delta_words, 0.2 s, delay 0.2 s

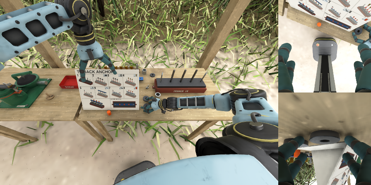R 54 648 416, -66 65 38, -50 0 -87, 70, tips 19 -43 131, 19 43 131, -19 43 131, -19 -43 131. L -177 287 350, 0 100 0, 93 0 36, 112, tips 19 66 131, 19 -66 131, -19 -66 131, -19 66 131. Base. Camera 675, 0 77 64, 100 0 0

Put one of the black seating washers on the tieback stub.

R left 1 down 1 tipaway 0 close 14t500509500i500491500m500492500r500508500 L away 1 tipaway 0 B500500500
